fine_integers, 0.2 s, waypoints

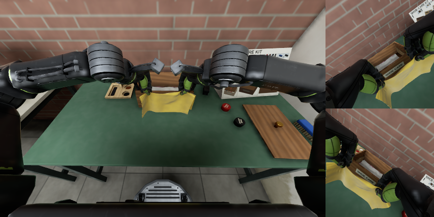R 443 -83 240, 12 16 -98, 98 12 13, 0, tips 16 44 122, 20 58 125, 4 56 125, -13 52 122, -28 54 109. L 446 55 243, 12 -16 -98, -98 11 -14, 0, tips 15 -39 124, 21 -50 126, 4 -47 125, -13 -47 122, -28 -49 109. Base. Head 0 49. Camera 100 -5 529, 66 0 -75, 0 -100 0
44252,-8332,23967,-20512,-23388,-3034,0,1584,4353,12242,2045,5762,12482,400,5590,12478,-1255,5221,12182,-2767,5414,10912,44629,5537,24297,20585,-23361,3117,0,1539,-3870,12435,2102,-5038,12560,411,-4713,12499,-1259,-4713,12179,-2788,-4937,10916,0,0,0,8,8516

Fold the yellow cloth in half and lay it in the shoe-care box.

44260,-8240,23975,-20530,-23409,-2995,0,1722,5416,11807,2011,4940,12177,422,5202,12289,-1256,5212,12181,-2759,5411,10913,44637,5617,24289,20562,-23340,3145,0,1672,-5548,11827,1986,-3820,12027,477,-4329,12329,-1258,-4751,12178,-2779,-4933,10917,-5,-950,-5,14,8516
